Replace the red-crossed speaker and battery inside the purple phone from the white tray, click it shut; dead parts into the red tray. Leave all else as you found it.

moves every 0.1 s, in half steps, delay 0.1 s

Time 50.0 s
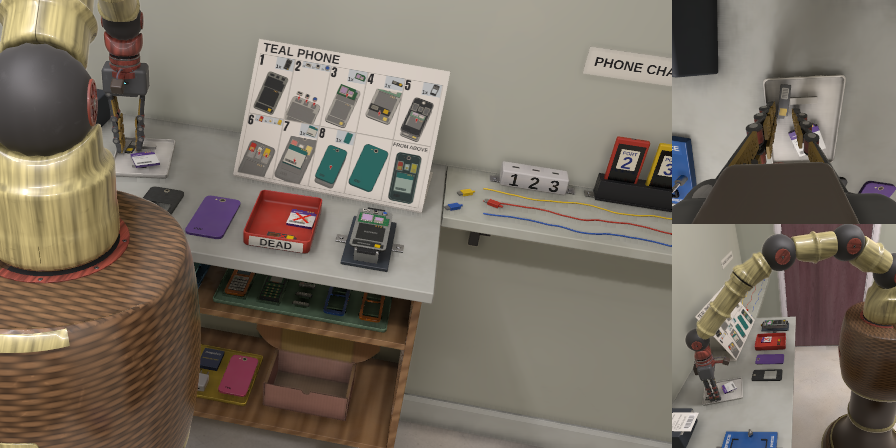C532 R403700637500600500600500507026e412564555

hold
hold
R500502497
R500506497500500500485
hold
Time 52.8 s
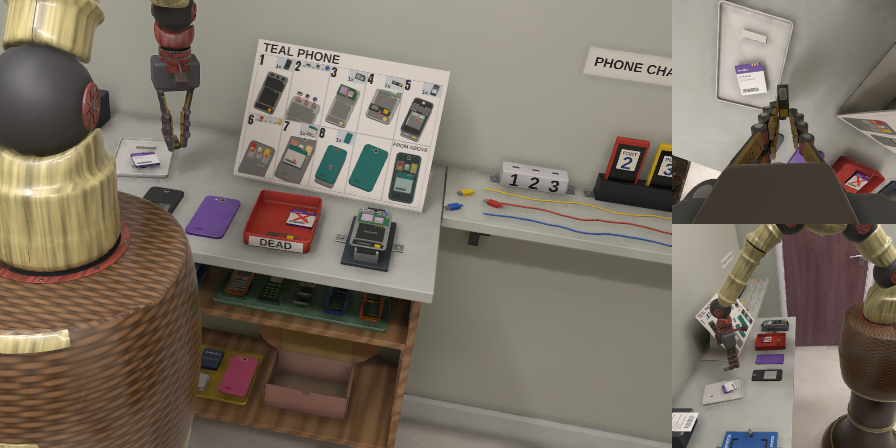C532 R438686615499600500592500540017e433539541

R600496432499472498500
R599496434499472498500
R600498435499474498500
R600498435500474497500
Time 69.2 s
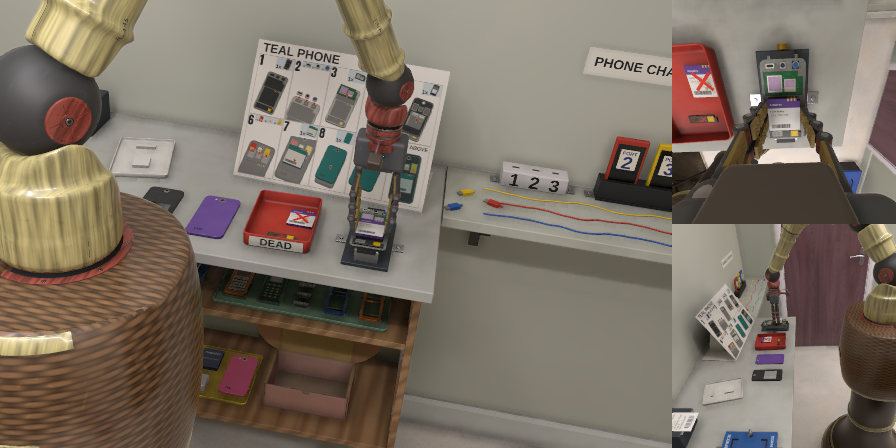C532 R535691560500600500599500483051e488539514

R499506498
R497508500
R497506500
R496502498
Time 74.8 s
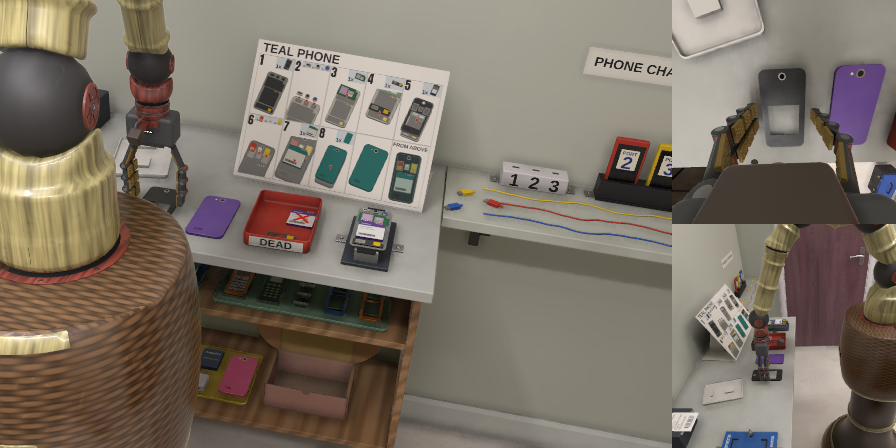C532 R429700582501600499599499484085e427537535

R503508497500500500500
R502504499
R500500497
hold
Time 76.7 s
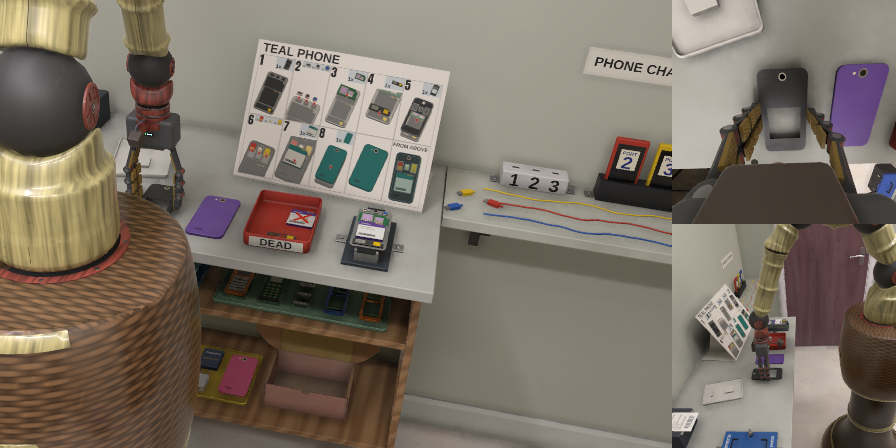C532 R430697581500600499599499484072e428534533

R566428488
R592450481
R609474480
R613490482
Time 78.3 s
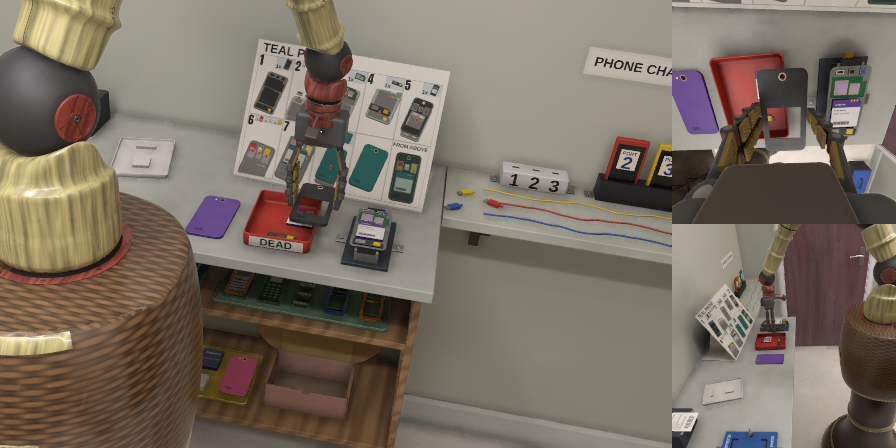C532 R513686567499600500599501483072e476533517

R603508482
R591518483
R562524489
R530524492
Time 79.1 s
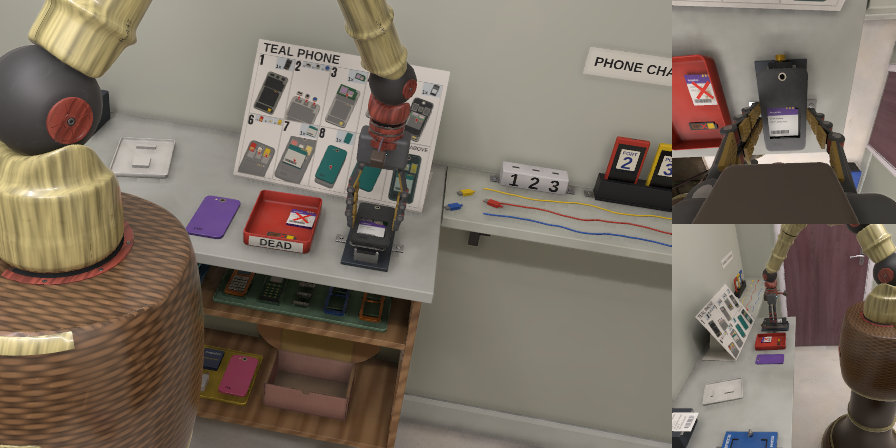C532 R536692563500600500599500483072e488541516

hold
hold
R496496498
R494496500
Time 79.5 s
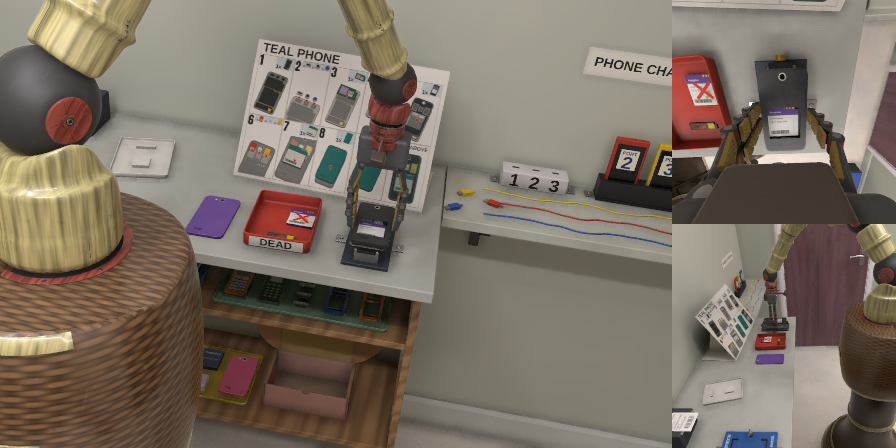C532 R536692563500600500599500483072e488541516

R494496500
hold
hold
R497502497
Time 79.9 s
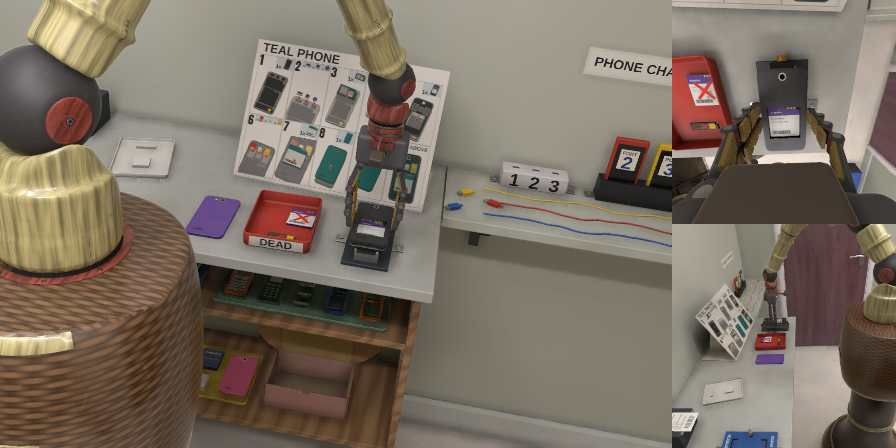C532 R535692563500600500599500483072e488541516

R496508498
R495516497
R496518498
R496522498
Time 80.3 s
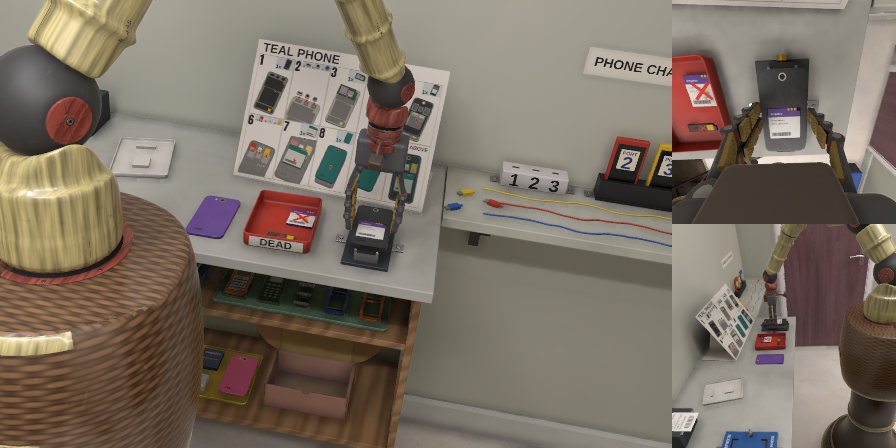C532 R535693563500600500599500483072e488543516

R496530498
R497532497
hold
R496528498502500499500
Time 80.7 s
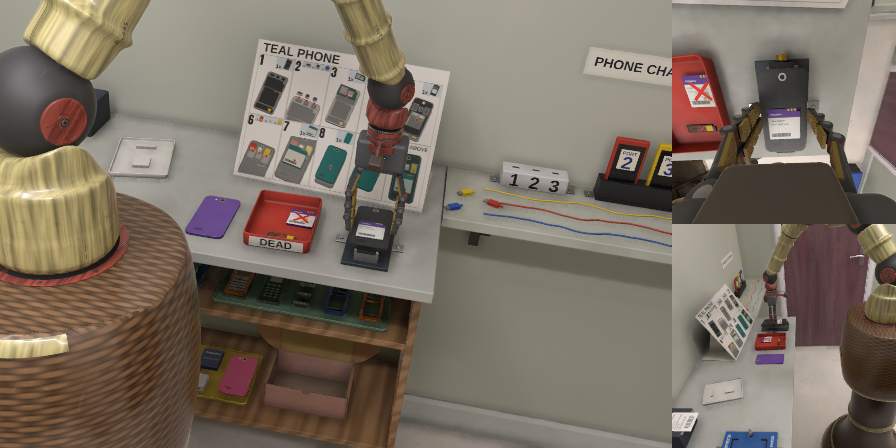C532 R535696564501600500599499483073e489545517

hold
hold
R495500494500500500510
R495498494500500500508
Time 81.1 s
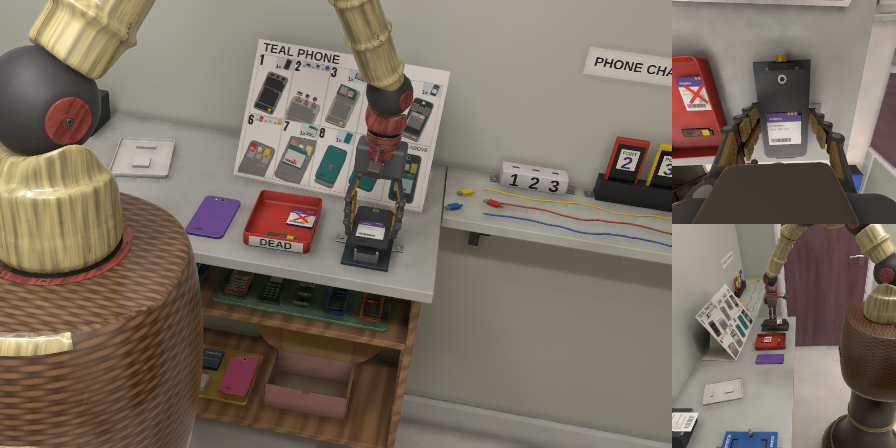C532 R536697564500600500599500483072e489545517

hold
hold
hold
hold
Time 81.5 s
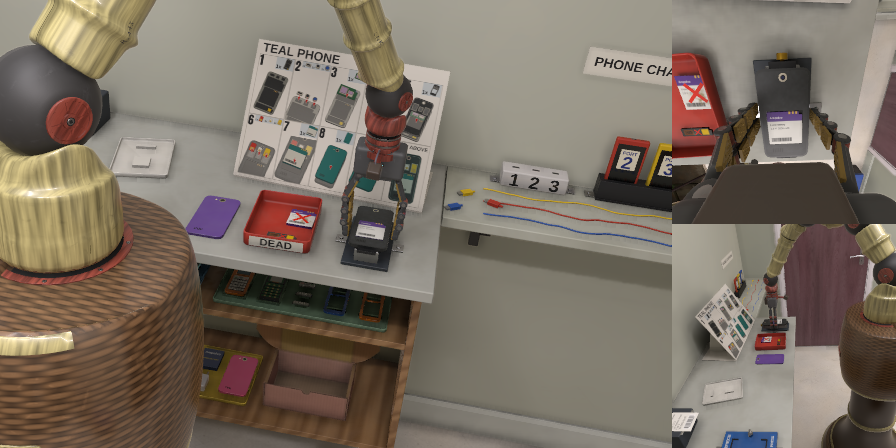C532 R535697563500600500599500483080e489545517

hold
hold
R499484498
R497470497
R497462497
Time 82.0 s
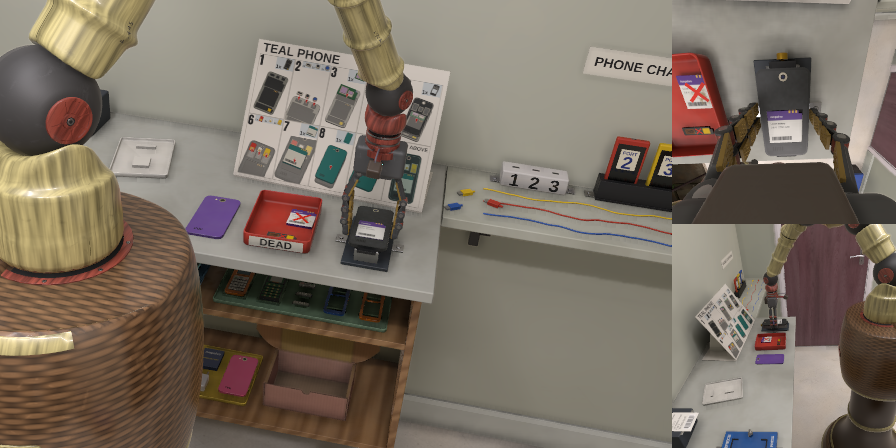C532 R535694563500600500599500483080e488543516

R496466495
R499476498
hold
hold
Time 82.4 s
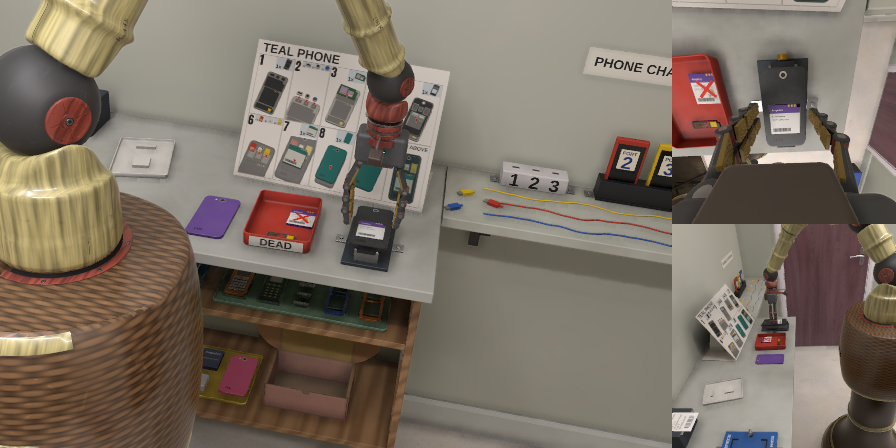C532 R535690563500600500599500483080e487540515

R499498498500500500477
hold
hold
hold
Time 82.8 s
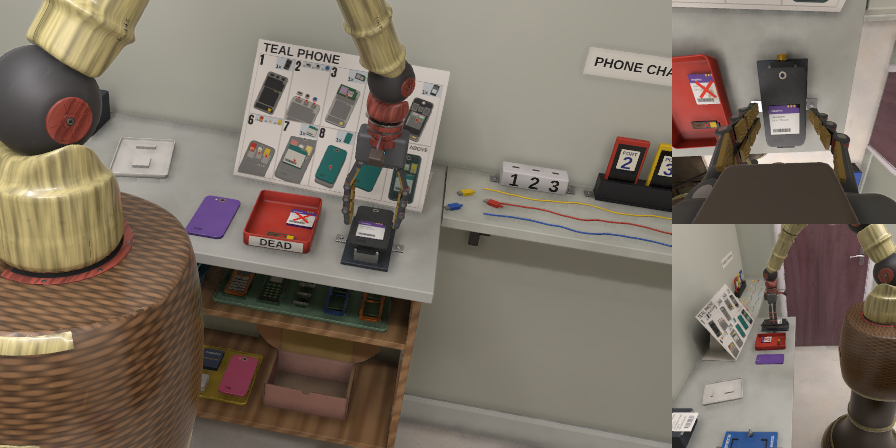C532 R535691563500600500599500483078e487540515

hold
hold
hold
hold
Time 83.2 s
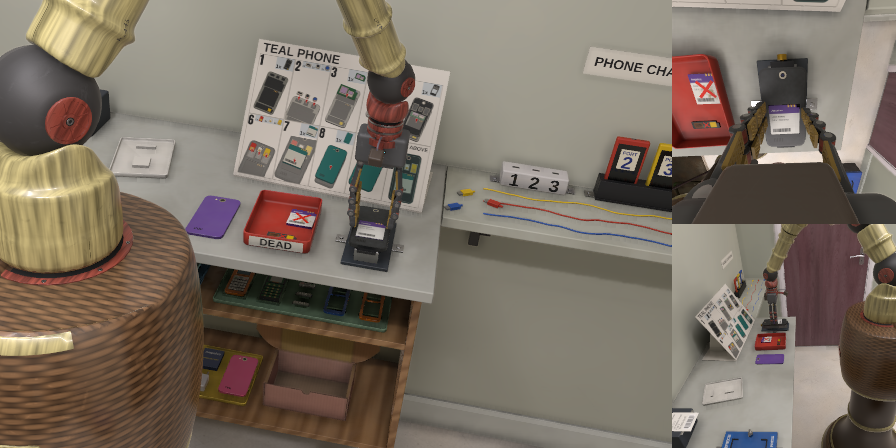C532 R535691563500600500599500483057e487540515

hold
R499502498
R499508498
R496516498
R496518498
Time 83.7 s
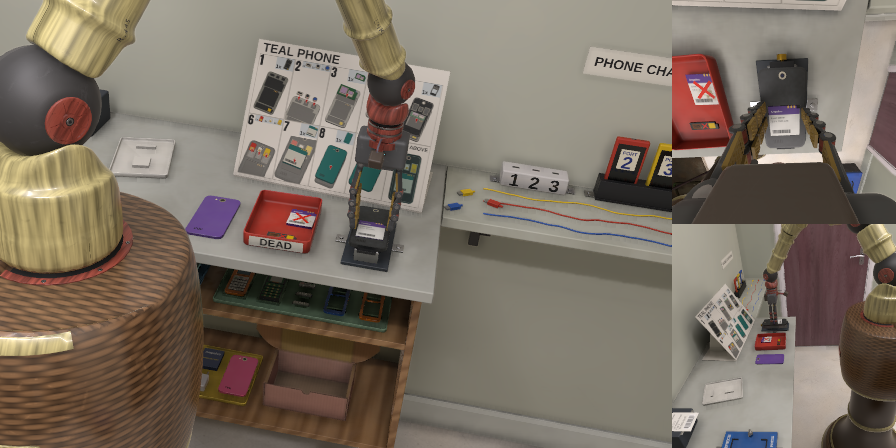C532 R535692563500600500599500483057e488541516

R496524498
R497530500
hold
R496530498499500498497
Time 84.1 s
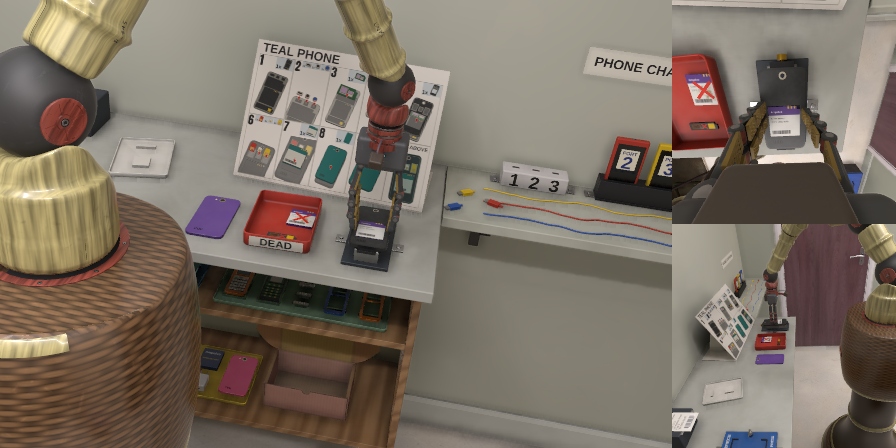C532 R535692563500600500599501483060e489543516

R496530498499500498506
hold
R497528497502500499500
hold
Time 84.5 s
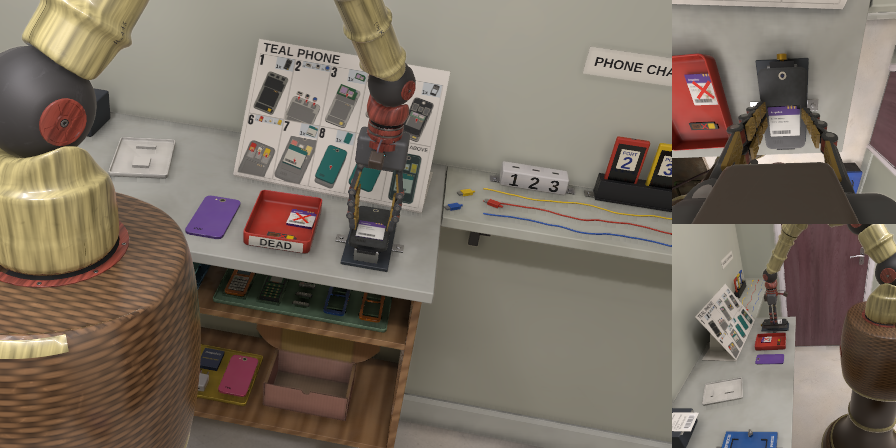C532 R535692563499600500599501483059e489543516

hold
R496530498
hold
hold
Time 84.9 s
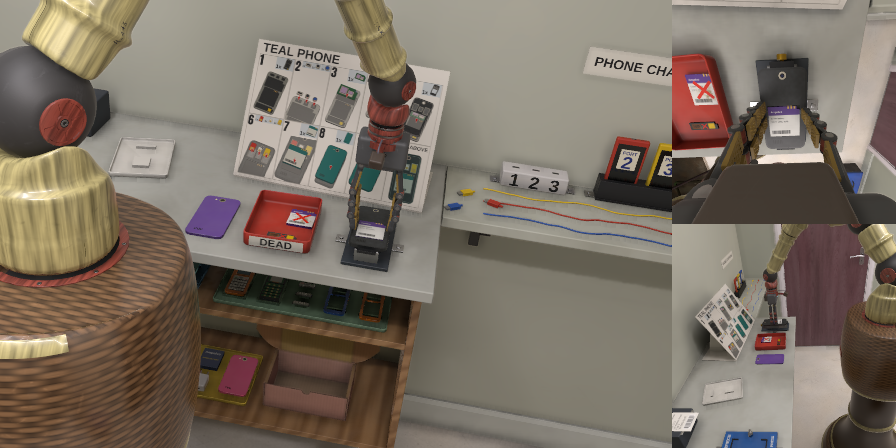C532 R535692563499600500599501483059e489543516

R494514500
R486498499502500499528
R459476504
R424458510
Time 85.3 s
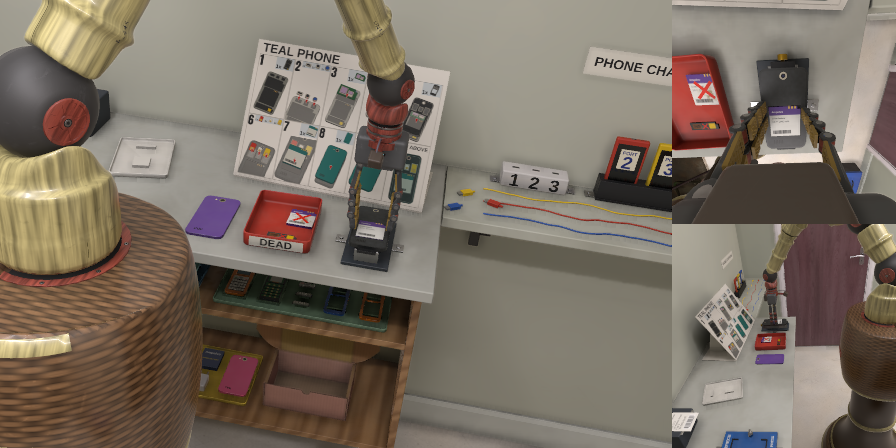C532 R533691564500600500599500483056e486540516

R394458512
R381472512
R380490514
R382496517
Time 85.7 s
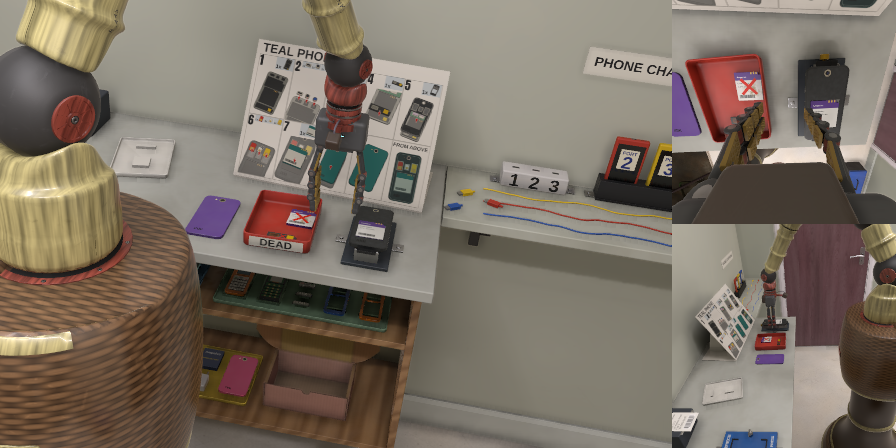C532 R511686567501600501599499483074e473531517

R384498518
R381498518
R381498518
R381498518
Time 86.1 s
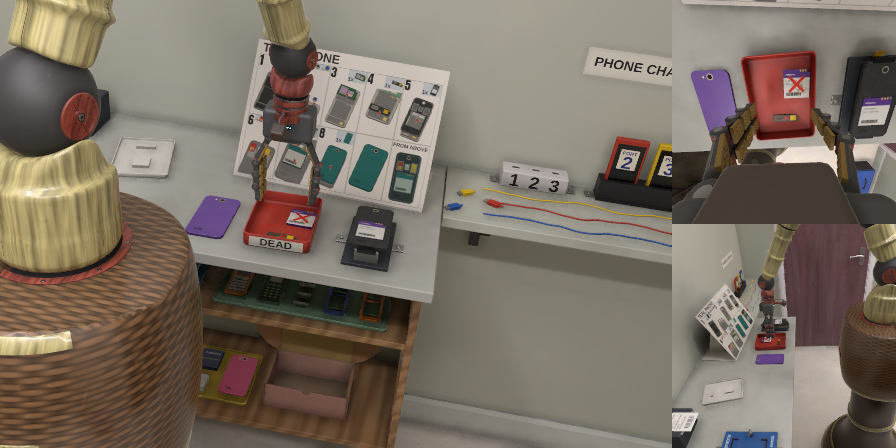C532 R484686572501600500599499483088e460528521

R380502516
R384510518
R400532515
R420552511
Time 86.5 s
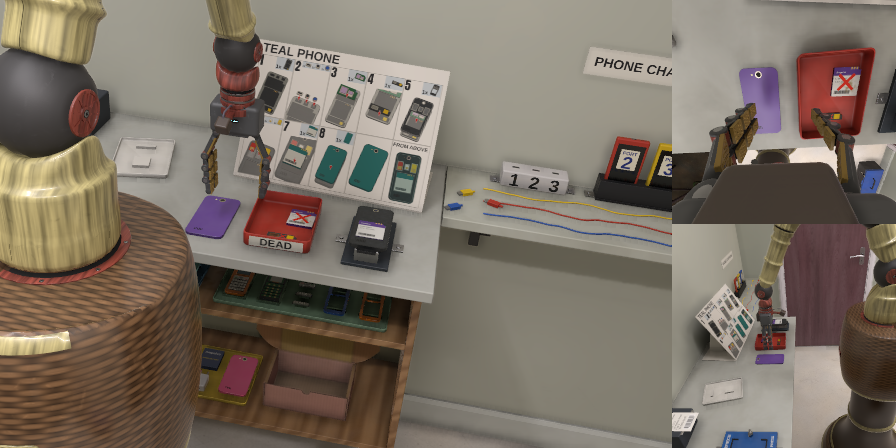C532 R464689575501600500599499483088e447528525

R453556506
R483542504
R497522500
hold
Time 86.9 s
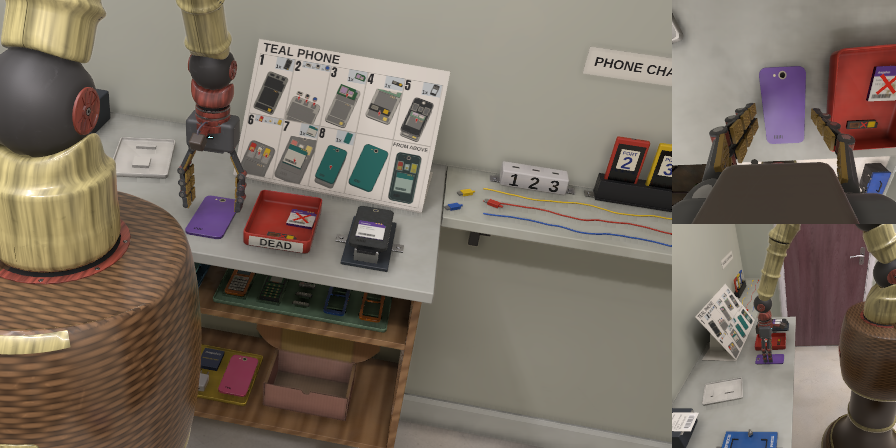C532 R458698576501600500599499483088e445535531

hold
hold
hold
hold
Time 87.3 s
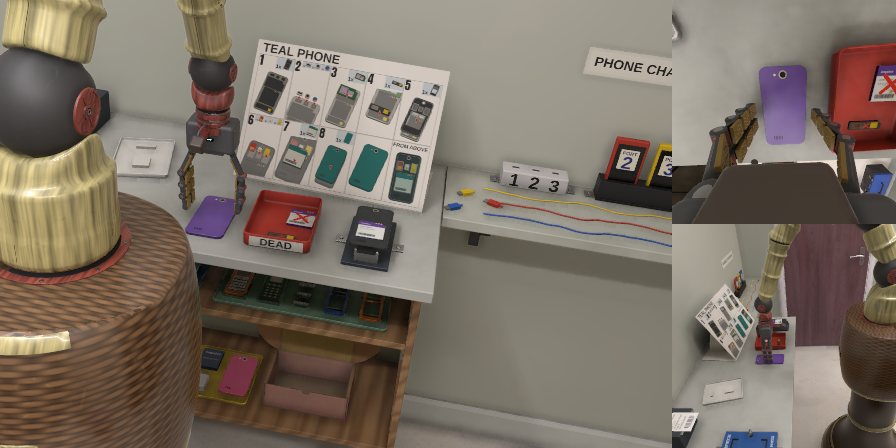C532 R457698576500600500599500483088e445535531

R504498499
hold
hold
hold
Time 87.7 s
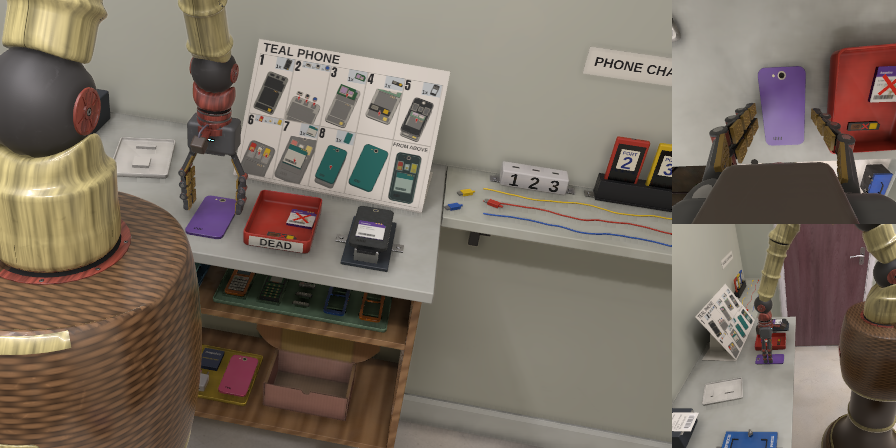C532 R458698576500600500599500483088e445535531

R500504497
R500510497498500501500
R500514497
R500514500500500500482
R500512497
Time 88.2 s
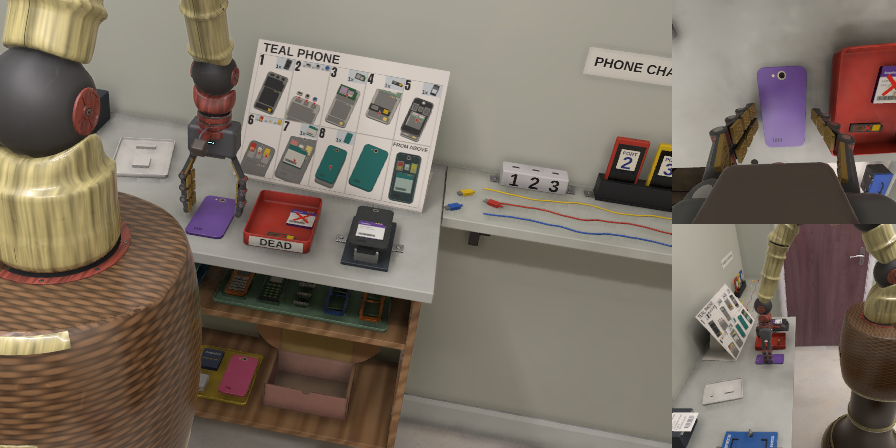C532 R458701576500600499599500483088e446537532

R500508497
R500504497
hold
hold
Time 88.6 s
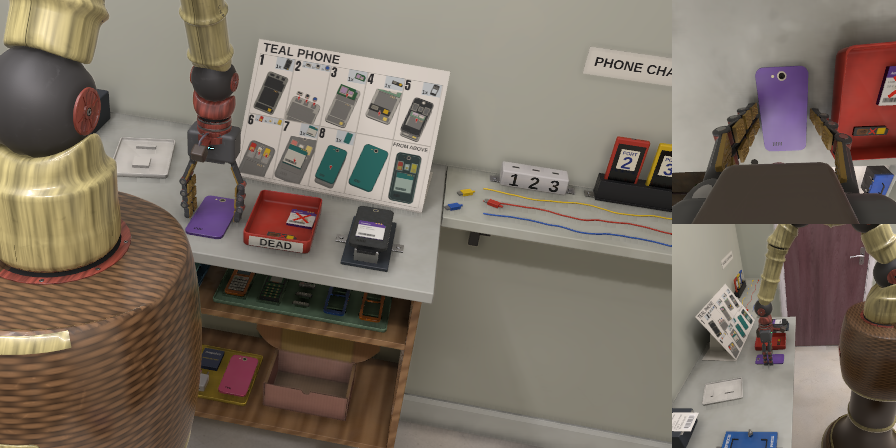C532 R458703576500600500599500483076e446538533

R502496499
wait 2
R502496499500500500490
R500494497
R502482499
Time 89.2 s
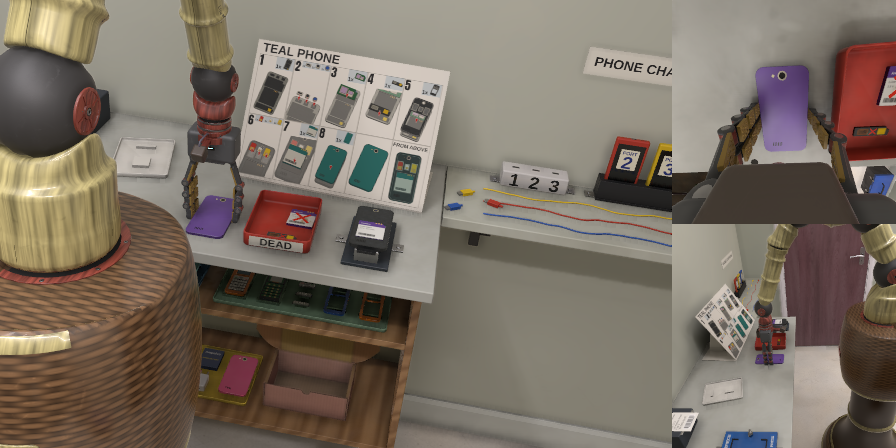C532 R458703576500600500599500483076e446538533

R506464498
R522436495
R542420488
R575428486
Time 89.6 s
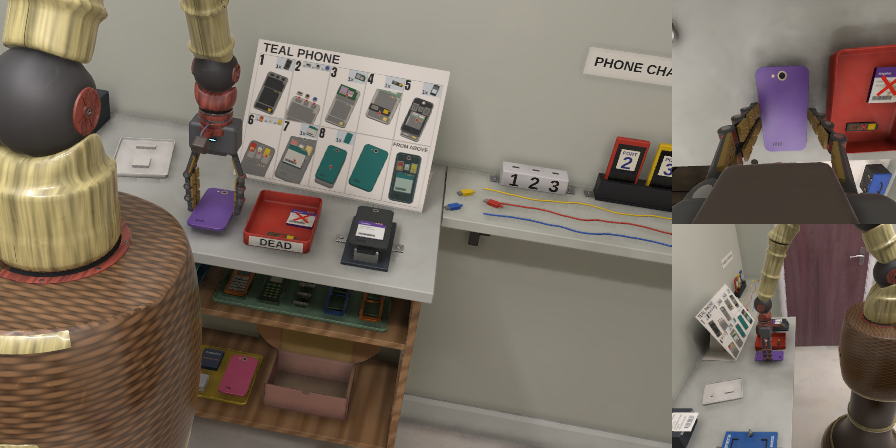C532 R460694576500600500599500483075e447530527

R601452482
R616478482
R619490482
R619498479
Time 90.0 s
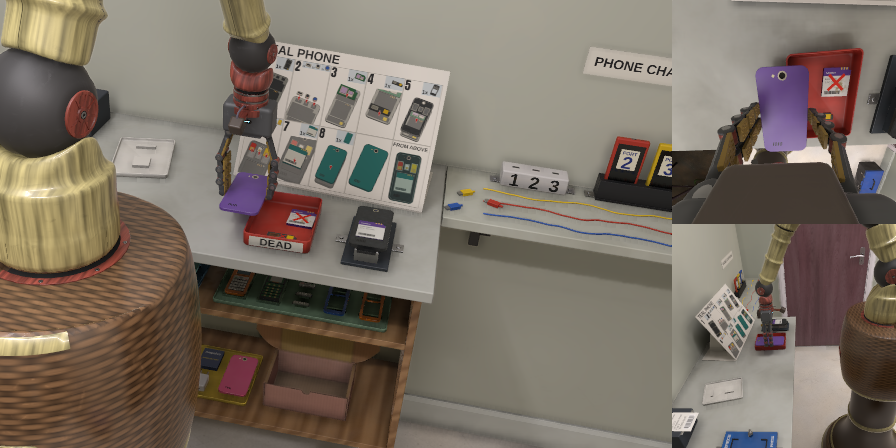C532 R480686573499600500599501483075e459528522

R619498479
R618498475
R618496478
R618498478
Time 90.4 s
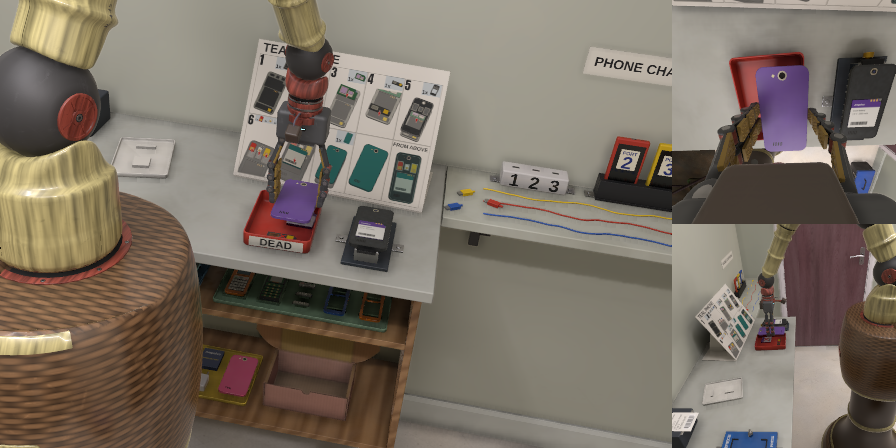C532 R505686568499600500599501483075e472531518

R616500479
R612506480
R601514482
R569522488
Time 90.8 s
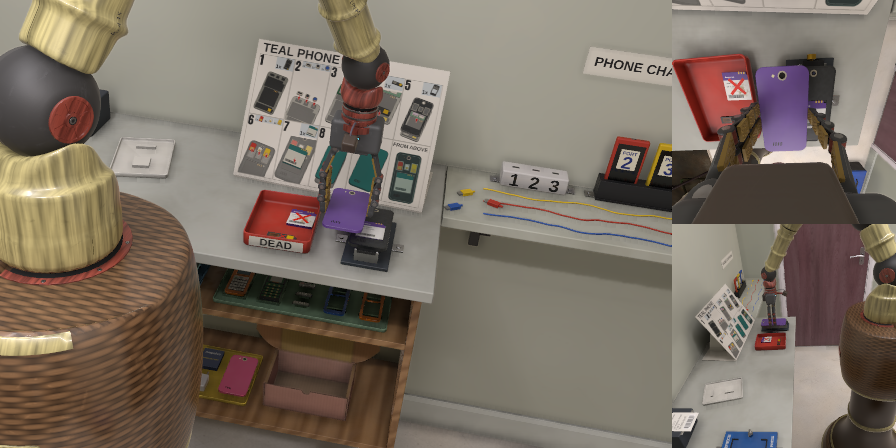C532 R528687564499600500599501483075e485537515

R535524491
R509516495
hold
hold
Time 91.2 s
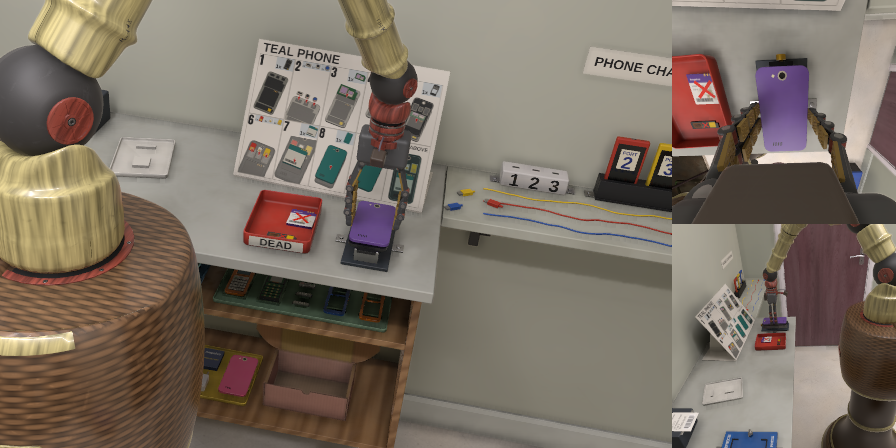C532 R536691563500600500599500483075e488541515

hold
hold
hold
R496496498
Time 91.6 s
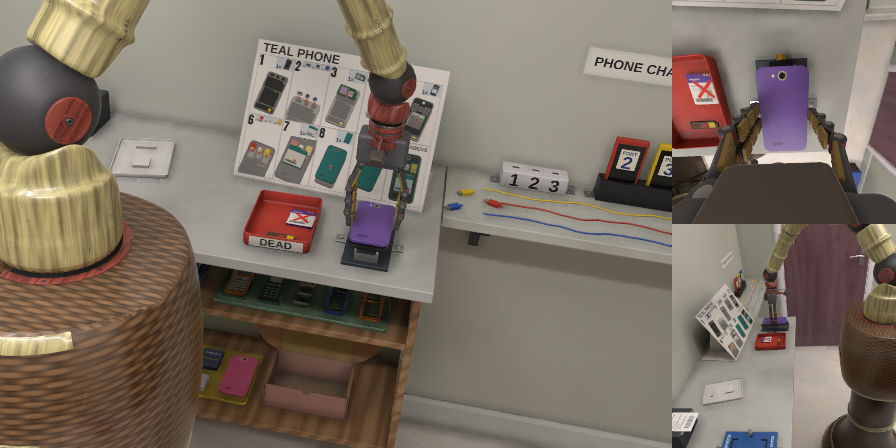C532 R536691563500600500599500483075e488541515

hold
hold
R496496498
hold
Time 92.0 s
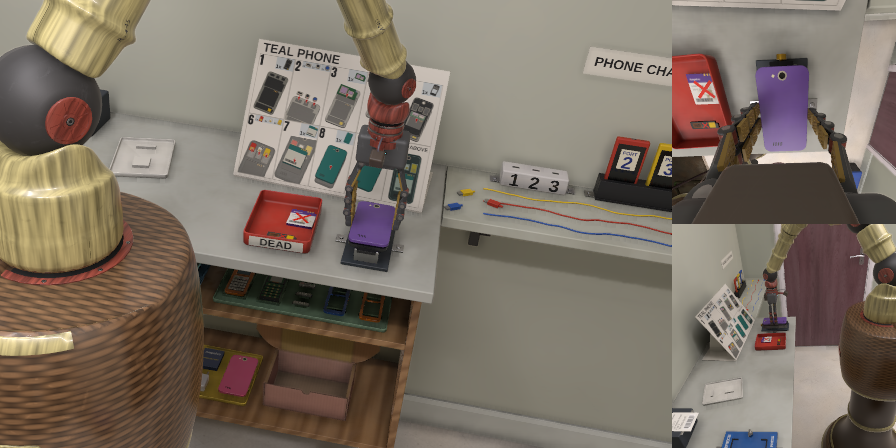C532 R535691563500600500599500483075e488541515

hold
R497500500
R496504498
R497508497
R497508497
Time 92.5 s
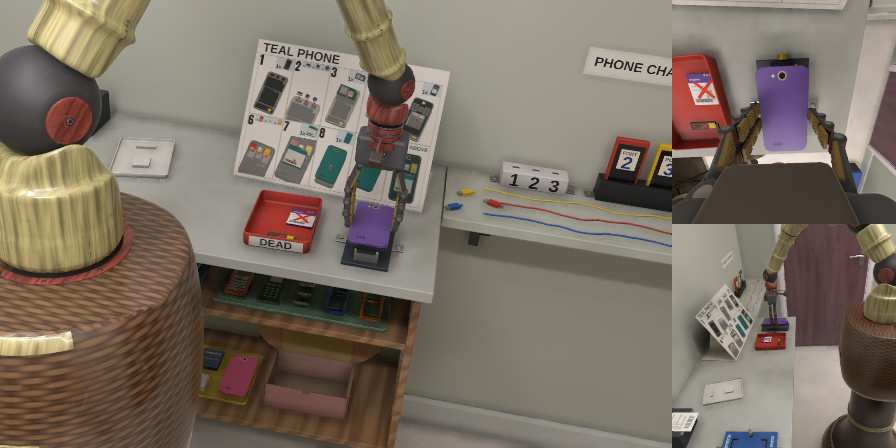C532 R535693563500600500599500483075e488542516

R496510498
R496512498
hold
hold
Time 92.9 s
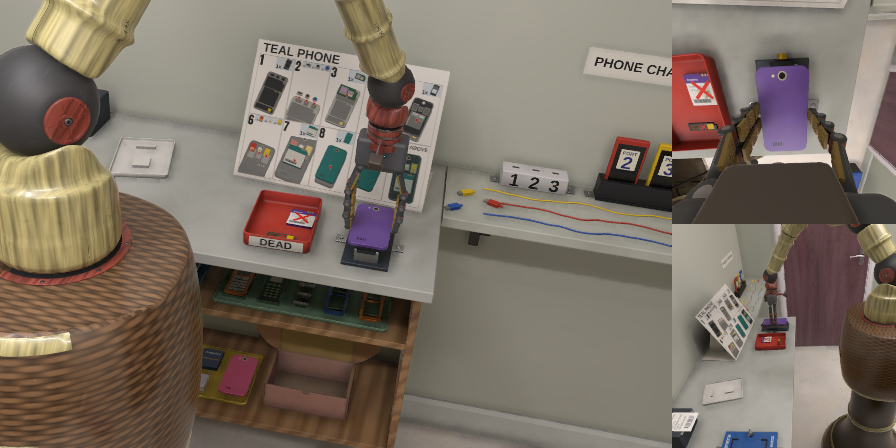C532 R535693563500600500599500483076e488543516

R496504498
R496498498502500499510
R496498498502500499506
hold
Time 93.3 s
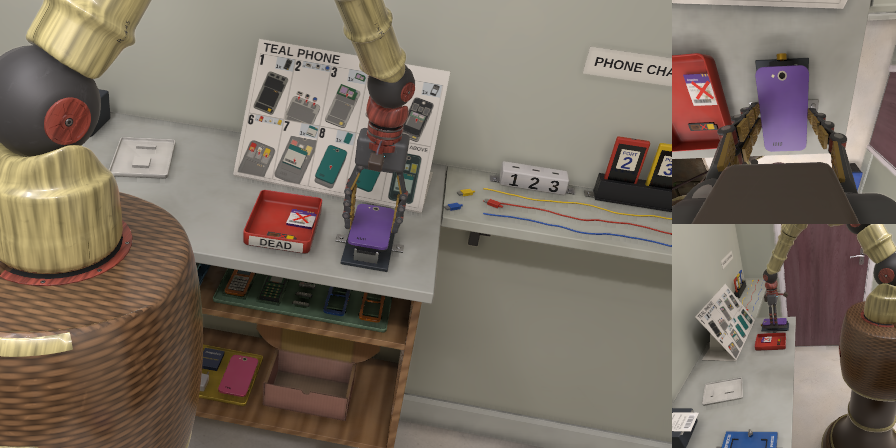C532 R535693563500600500599500483075e488542516

hold
hold
hold
R497494497
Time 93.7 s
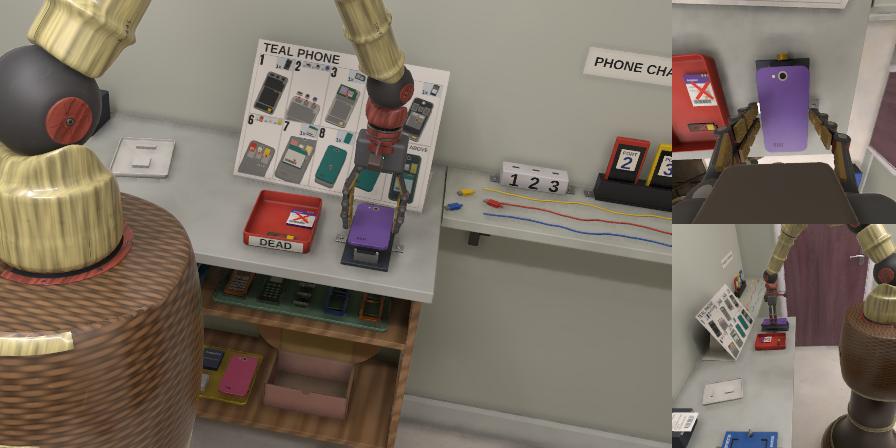C532 R535693563500600500599500483082e488542516

R497488497
R499482498
R499478498
R499480498
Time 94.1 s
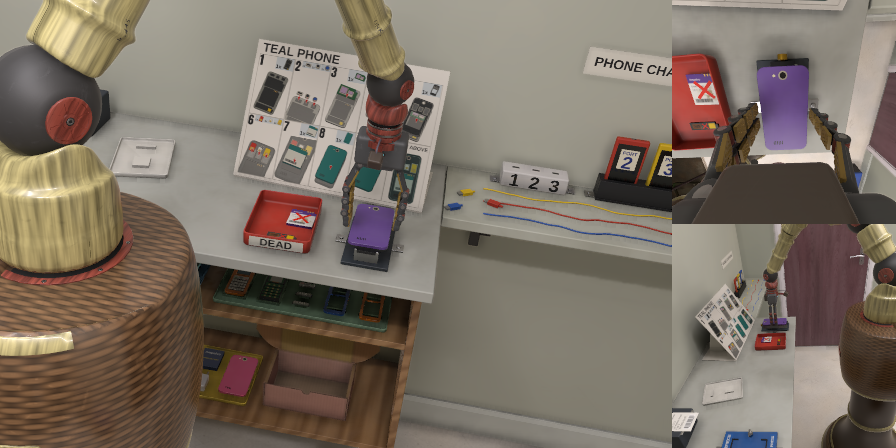C532 R535691563500600500599500483082e487540515

hold
hold
R497496500
R497496500500500500476
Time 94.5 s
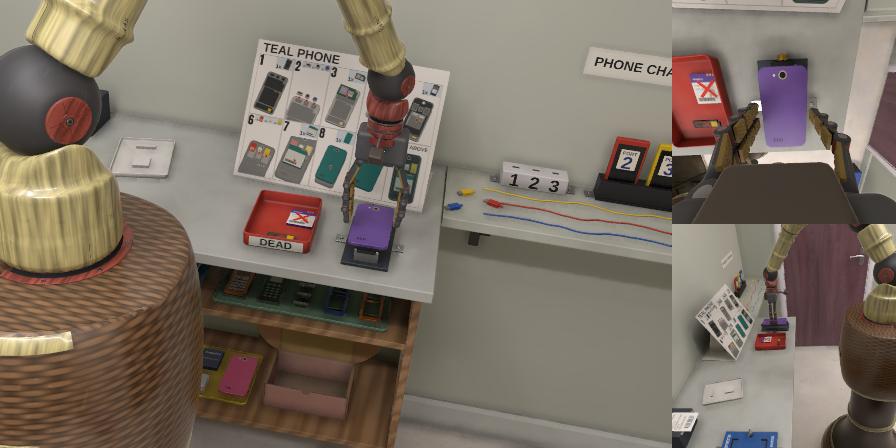C532 R535690563500600500599500483082e487540515

hold
hold
hold
R499496498
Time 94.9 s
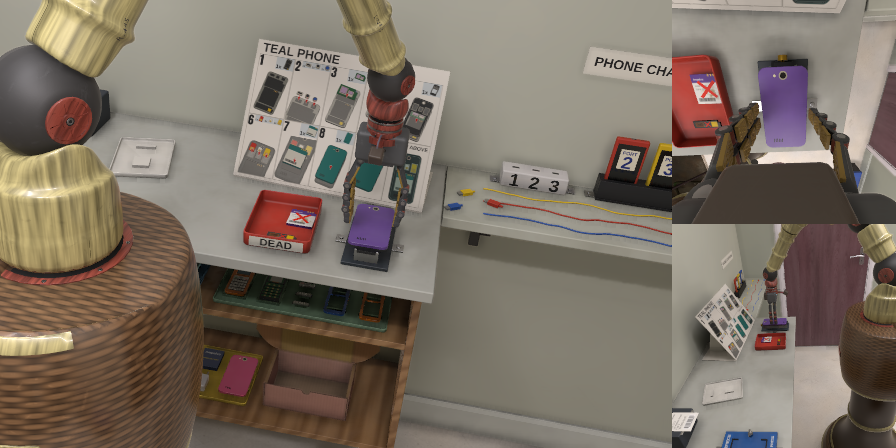C532 R535690563500600500599500483073e487540515

hold
hold
hold
R497498497
R497504497
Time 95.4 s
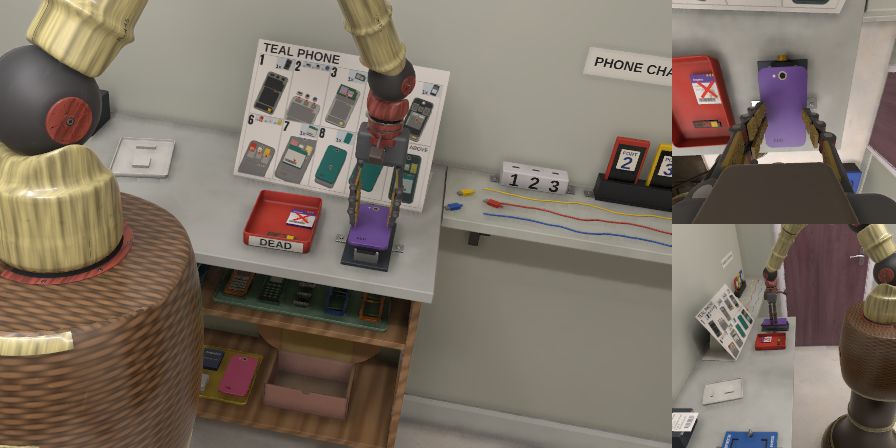C532 R535690563500600500599500483058e487540515

R499512498
R499518498
R497520500
R497526500500500500497
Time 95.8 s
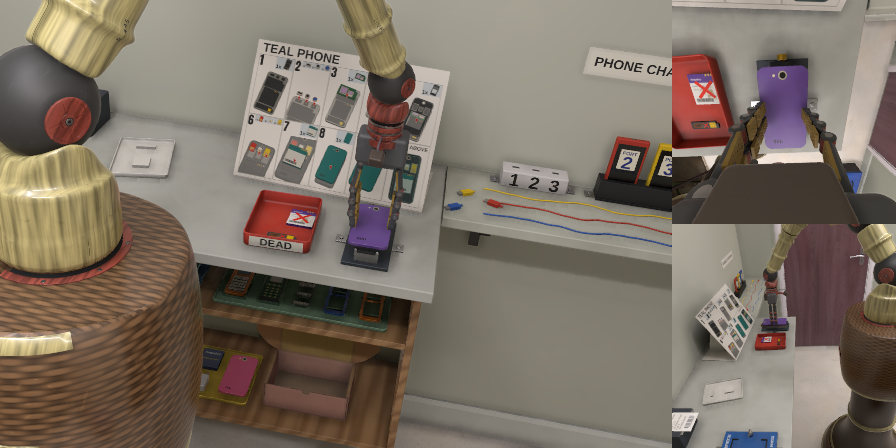C532 R535691563500600500599500483059e488541516

R497530500499500498507
hold
hold
hold
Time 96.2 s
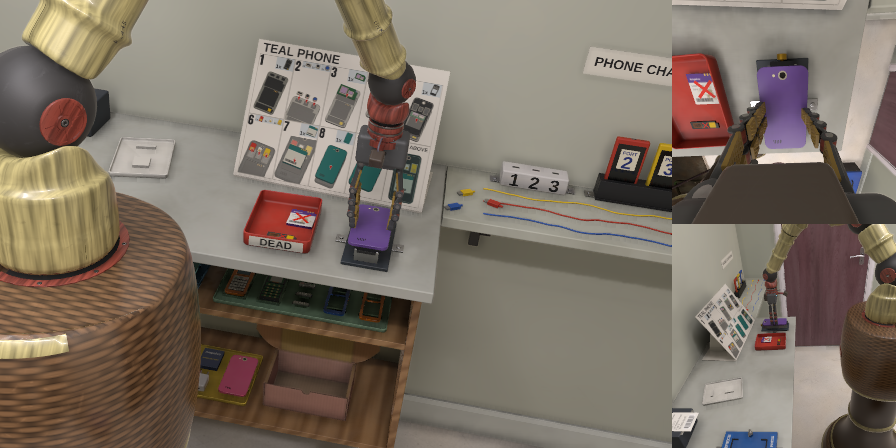C532 R535692563499600500599501483058e488543516

hold
hold
hold
R497514500
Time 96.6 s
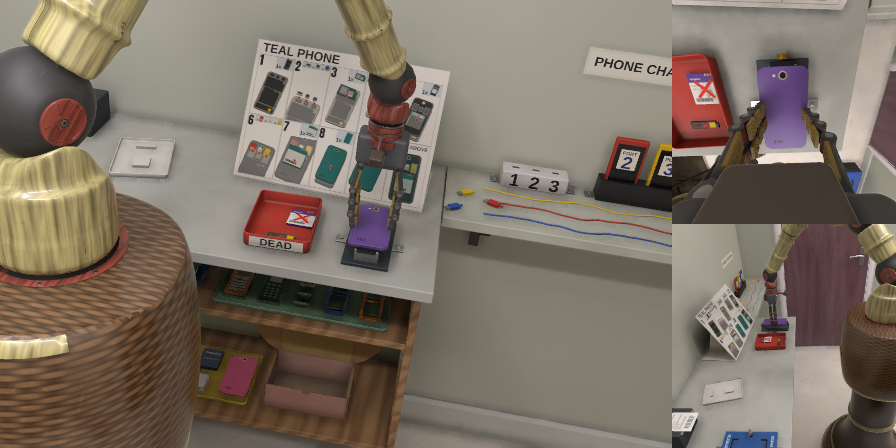C532 R535692563499600499599501483059e488543516

R497500500502500499529
R497478500
R497450500
R496420495
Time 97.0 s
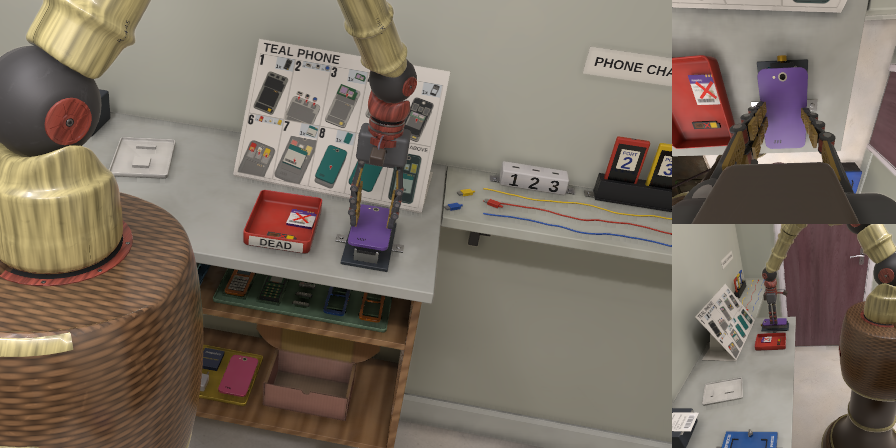C532 R536688564499600500599501483060e487539515

R493406492
R495422494
R497450497
R500480500
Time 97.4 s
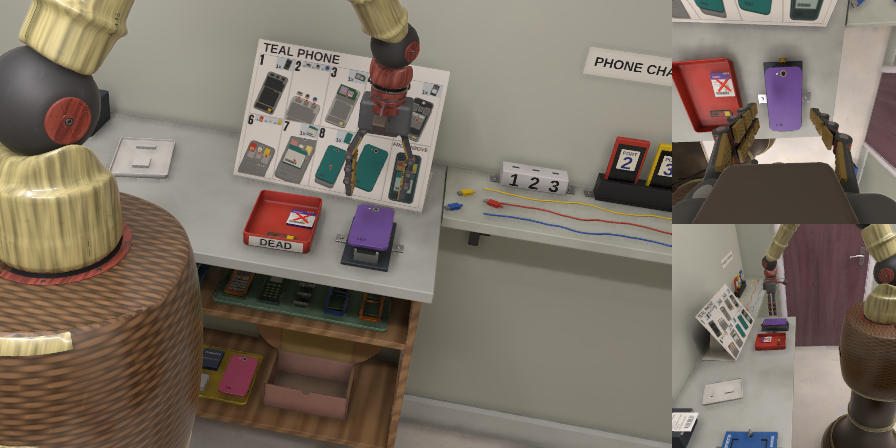C532 R535673563500600500599500483088e482529510

R500494500
hold
hold
hold
